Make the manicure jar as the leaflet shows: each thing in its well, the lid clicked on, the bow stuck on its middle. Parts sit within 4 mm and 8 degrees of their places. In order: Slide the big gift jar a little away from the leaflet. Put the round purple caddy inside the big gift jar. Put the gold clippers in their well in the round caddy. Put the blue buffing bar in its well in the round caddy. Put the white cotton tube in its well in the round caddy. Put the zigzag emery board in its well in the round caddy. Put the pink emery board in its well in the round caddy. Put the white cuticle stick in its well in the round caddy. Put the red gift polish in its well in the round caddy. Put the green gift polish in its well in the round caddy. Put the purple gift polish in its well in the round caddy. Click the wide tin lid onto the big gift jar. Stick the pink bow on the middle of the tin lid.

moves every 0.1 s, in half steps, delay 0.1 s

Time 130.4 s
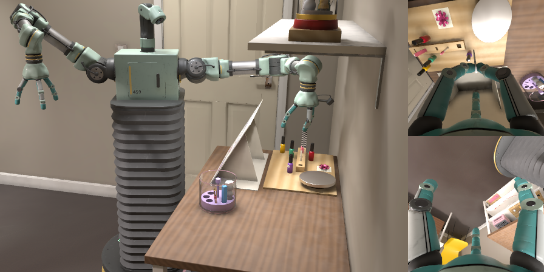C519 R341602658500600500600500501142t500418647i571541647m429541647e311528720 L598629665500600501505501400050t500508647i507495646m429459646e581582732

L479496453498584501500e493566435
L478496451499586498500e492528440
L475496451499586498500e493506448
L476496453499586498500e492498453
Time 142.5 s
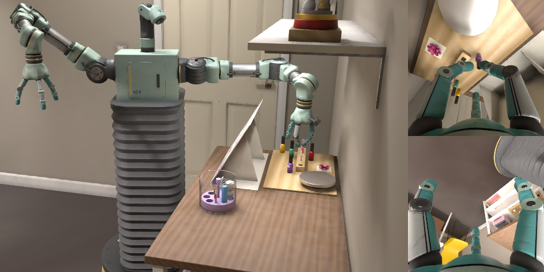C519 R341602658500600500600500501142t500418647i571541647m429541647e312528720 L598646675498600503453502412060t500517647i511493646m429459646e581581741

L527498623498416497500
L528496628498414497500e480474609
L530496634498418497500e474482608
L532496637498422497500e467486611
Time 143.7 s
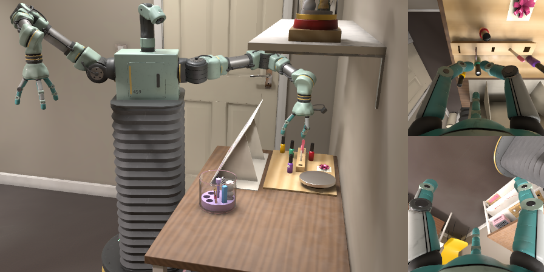C519 R341602657500600500600500501142t500418647i571541647m429541647e312527719 L609653722500600500529500404060t500517647i512493646m429459646e571576779

hold
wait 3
L497496500
hold
hold
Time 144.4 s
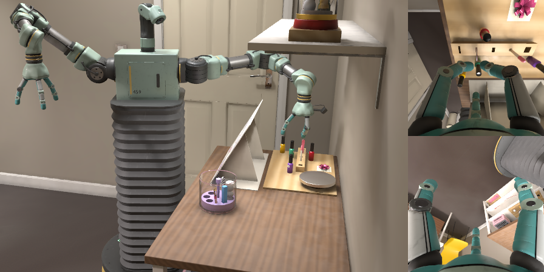C519 R341602658500600500600500501142t500418647i571541647m429541647e312527720 L609653722500600500528500404060t500517647i512493646m429459646e571576779

hold
Li503498500
hold
hold
hold
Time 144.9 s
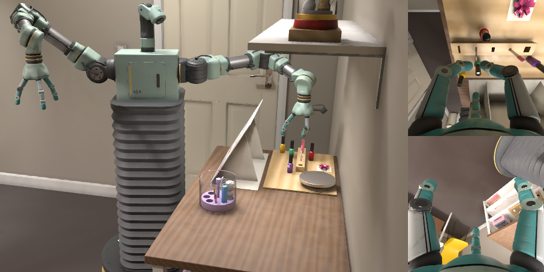C519 R341602658500600500600500501142t500418647i571541647m429541647e312527720 L609653722500600500528500404062t500517647i515491646m429459646e571576779

Li501500500
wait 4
L503512500501500504500
L507524500502500509500
L506534498502500509500
L503532498
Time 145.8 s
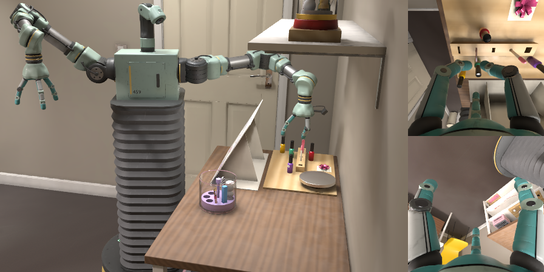C519 R341602658500600500600500501142t500418647i571541647m429541647e312528720 L610655722497600501528502404062t500517647i515491646m429459646e573577776

L498522501
hold
hold
hold
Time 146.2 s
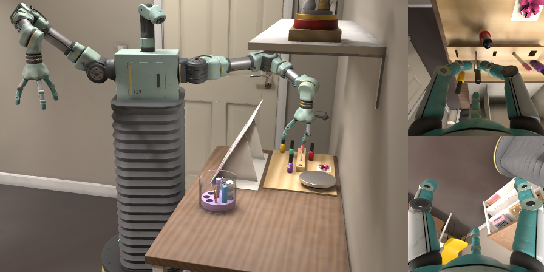C519 R341602658500600500600500501142t500418647i571541647m429541647e312528720 L610659722495600501528502404062t500517647i515491646m429459646e573578775

hold
hold
Lt500491499i494504500
hold
Li494504500
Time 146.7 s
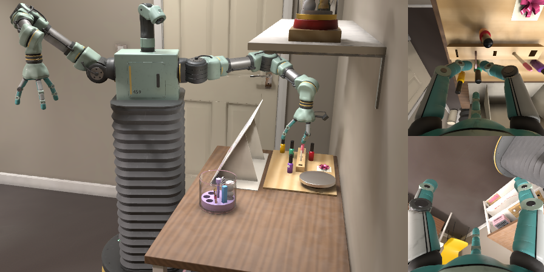C519 R341602658500600500600500501142t500418647i571541647m429541647e312528720 L610659722495600501528502404057t500513647i513493647m429459646e573578775

Lt500497500i496502500
Li495502499
Lt500497500i493503499
Lt500496500i492505498
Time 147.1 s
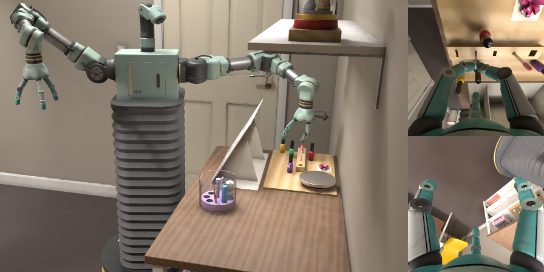C519 R341602658500600500600500501142t500418647i571541647m429541647e312527720 L610659722495600501528502404052t500509647i508495647m429459646e573578775

Lt500496499i492506497
Lt500495498i493507495
Lt500495496i495508495
hold
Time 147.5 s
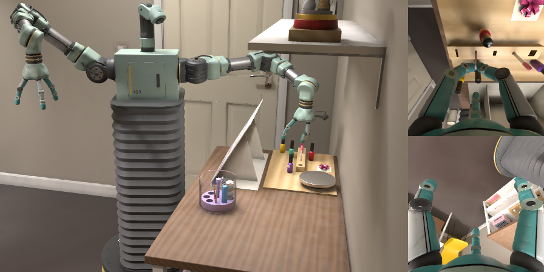C519 R341602658500600500600500501142t500418647i571541647m429541647e312527720 L610659722495600501528502404050t500508648i506495648m429459646e573578775

hold
hold
hold
L500480500
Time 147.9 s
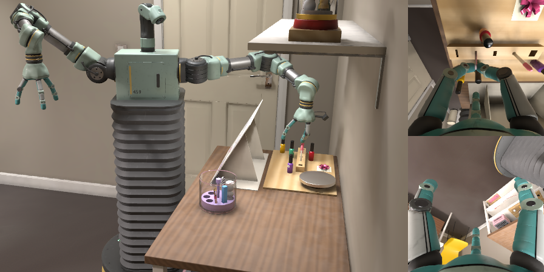C519 R341602658500600500600500501142t500418647i571541647m429541647e312527720 L610659722495600501528502404050t500509647i507495647m429459646e573578775

L501462502
L501442502e496484505
L501428502
L503404500
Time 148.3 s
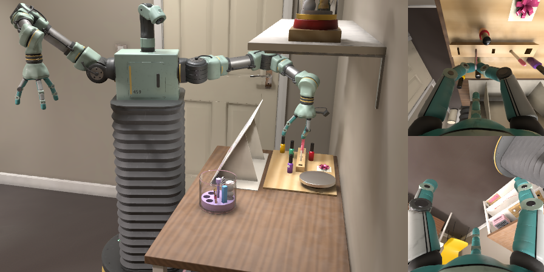C519 R341602658500600500600500501142t500418647i571541647m429541647e312528720 L610652721495600501528502404050t500509646i507495647m429459646e572576776

L503384498
L496378478e499452486
L488388451e507464470
L474424414
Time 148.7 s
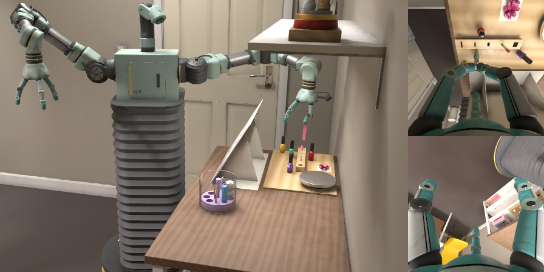C519 R341602658500600500600500501142t500418647i571541647m429541647e312527720 L610633718496600501528502404050t500509646i507495647m429459646e572568775

L465460388
L457488372
L455496366
L455498366e533540392
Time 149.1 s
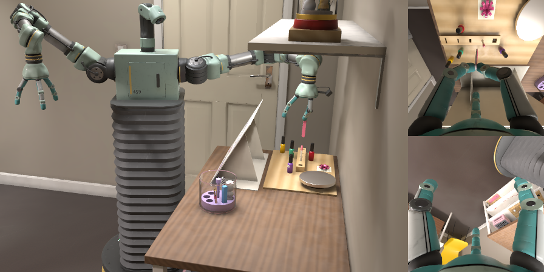C519 R341602657500600500600500501142t500418647i571541647m429541647e312527720 L604628698496600501528502404050t500509646i507495647m429459646e577569761

L455498366
L455496366500504500500
L455496366499510498500
L452498365499522498500
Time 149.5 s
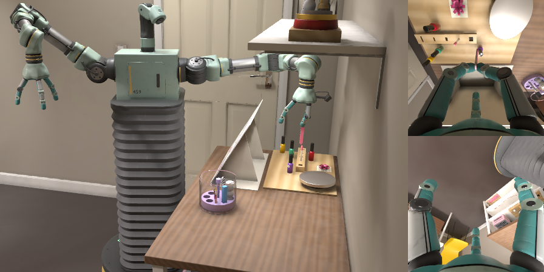C519 R341602658500600500600500501142t500418647i571541647m429541647e312527720 L597628675495600502526503404050t500509646i507495647m429459646e581577741

L453500367497532500500
L450500369497540500500
L445496373497544500500e475540363
L440494380496548498500e471512376
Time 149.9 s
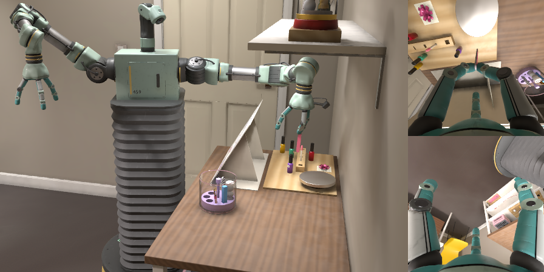C519 R341602657500600500600500501142t500418647i571541647m429541647e312527720 L589629652495600501506502400050t500509646i507495647m429459646e579589718

L439492388498548497500e467490389
L438494396498548497500e466480403
L434494402498548497500e465472408
L429494411496548498500
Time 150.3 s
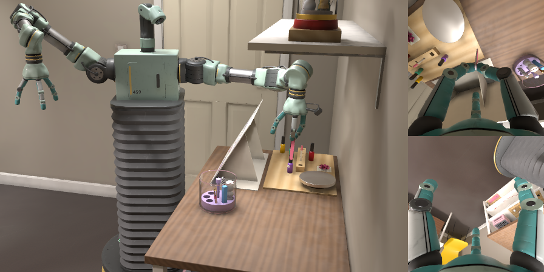C519 R341602658500600500600500501142t500418647i571541647m429541647e312528720 L579628633497600502478501403050t500509646i507495647m429459646e573586701

L424496417496548498500
L414498427497548500500
L407498435497550500500
L398496450499550498500
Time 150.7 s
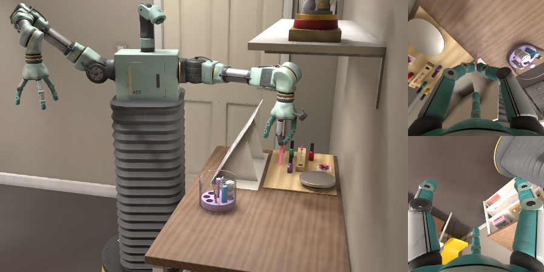C519 R341602657500600500600500501142t500418647i571541647m429541647e312528720 L565628620498600501451500413050t500509646i507495647m429459646e567584688

L391496463496548498500
L381496480497548500500
L375498495497548500500
L366498507499548498500
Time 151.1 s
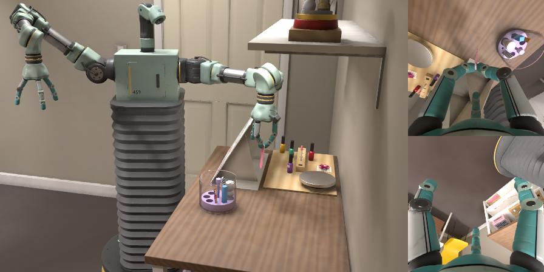C519 R341602658500600500600500501142t500418647i571541647m429541647e312528720 L546628615499600500428499430050t500509646i507495647m429459646e562584682

L363498512499546498500
Re501500494 L363496512500542500500e461510456
L373498512500534500500
L396500509500524500500
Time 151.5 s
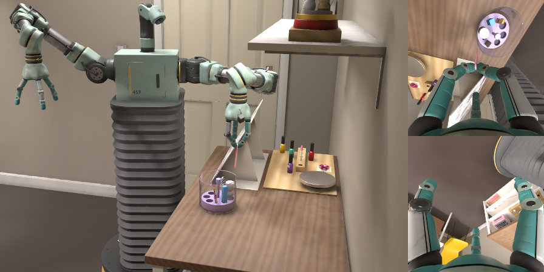C519 R341602658500600500600500501142t500418647i571541647m429541647e312528720 L523628616500600500413500451050t500509646i507495647m429459646e557585676

L425504510
L456504509
hold
hold
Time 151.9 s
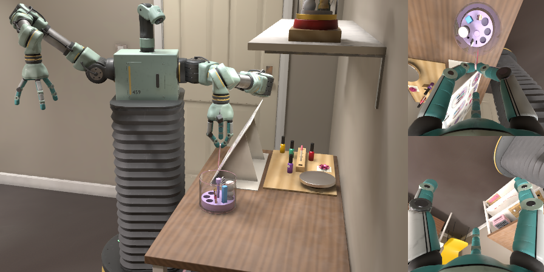C519 R341602657500600500600500501142t500418647i571541647m429541647e311528720 L513629617500600500410500455050t500509646i507495647m429459646e554587673

hold
hold
hold
L500514500500508497500
L502534499502514493500
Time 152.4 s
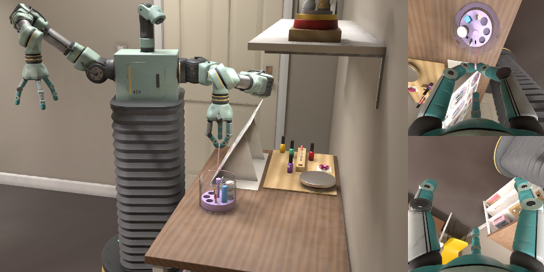C519 R341602658500600500600500501142t500418647i571541647m429541647e311528720 L513629617500600500410500456050t500509646i507495647m429459646e554587672

L503562500503520490500
L503578500503520490500
L501586502502514493500
L501582502
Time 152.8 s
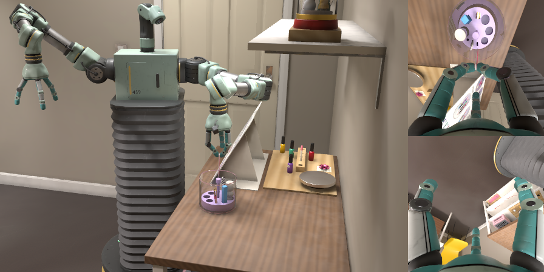C519 R341602657500600500600500501142t500418647i571541647m429541647e311528720 L514641617505600501406506466050t500509646i507495647m429459646e553592672

L500570503e494550502
L500552503
L500530503
hold
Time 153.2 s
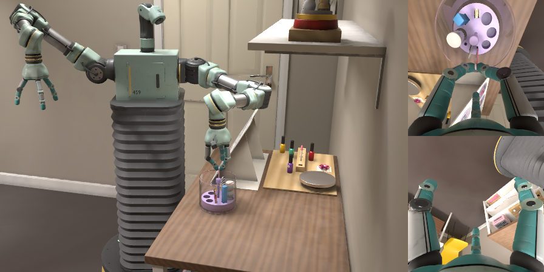C519 R341602658500600500600500501142t500418647i571541647m429541647e312528720 L514652617506600502406506467050t500509646i507495647m429459646e552598672

hold
hold
L500498503
hold
L501500504
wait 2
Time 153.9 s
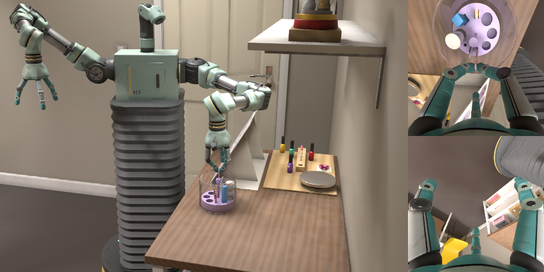C519 R341602658500600500600500501142t500418647i571541647m429541647e312528720 L514653617506600501406506467050t500509646i507495647m429459646e552599672

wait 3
L501500502
hold
L501504502
L500506503
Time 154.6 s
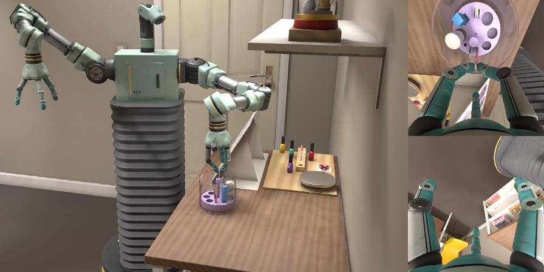C519 R341602658500600500600500501142t500418647i571541647m429541647e312528720 L514653617506600502406506467050t500509646i507495647m429459646e552599673

L500506503
hold
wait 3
L501502502
L501506502
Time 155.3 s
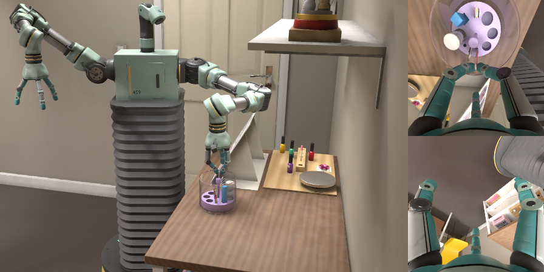C519 R341602658500600500600500501142t500418647i571541647m429541647e312528720 L514654617506600502406506467050t500509646i507495647m429459646e552600673

L501510502
L500510500
hold
hold
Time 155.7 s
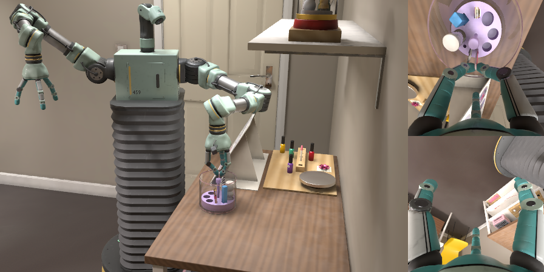C519 R341602658500600500600500501142t500418647i571541647m429541647e312528720 L514656617506600501406506467050t500509646i507495647m429459646e552601673

hold
hold
Lt500508499i503498500
Li504498500
Lt500508498i505497500
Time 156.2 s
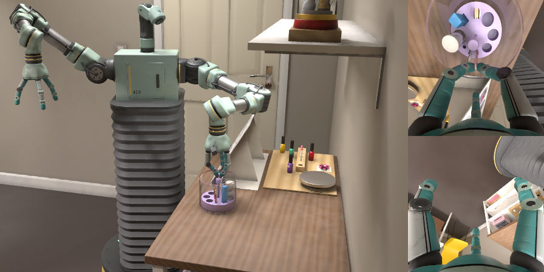C519 R341602658500600500600500501142t500418647i571541647m429541647e312528720 L514656617506600501406506467053t500512646i508495647m429459646e552601673

Lt500506500i502498500
Lt500502501i501500500
Lt500500502i499501500
Lt500498501
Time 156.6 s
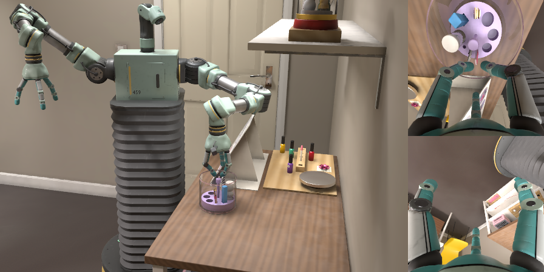C519 R341602658500600500600500501142t500418647i571541647m429541647e312528720 L514656617506600501406506467060t500519646i511493647m429459646e552601673

hold
hold
hold
L501480502
L508460501
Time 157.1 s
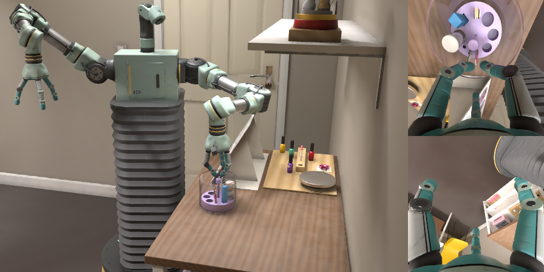C519 R341602658500600500600500501142t500418647i571541647m429541647e312528720 L514656617506600502406506467058t500517646i510494647m429459646e552601673

L531442494
L560438486
L595454480500504500500
L619474474500506500500
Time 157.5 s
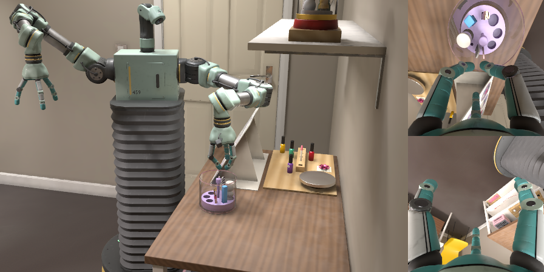C519 R341602658500600500600500501142t500418647i571541647m429541647e312528720 L522647614506600501406506467058t500517646i510494647m429459646e555594674

L632490472498510501500
L636494471498514501500
L637498481498518501500
L636496494500520500500e513494513
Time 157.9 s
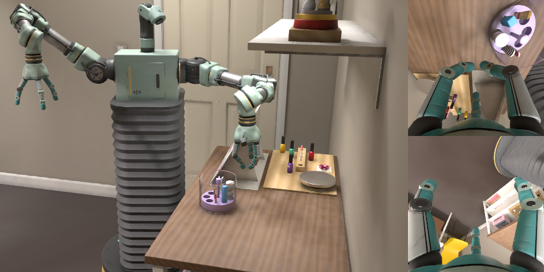C519 R341602657500600500600500501142t500418647i571541647m429541647e312528720 L544646609505600501403505475058t500517646i510494647m429459646e558591678

L635498518500520500500
L630498541501520502500
L620498567500522503500
L609496586500524503500
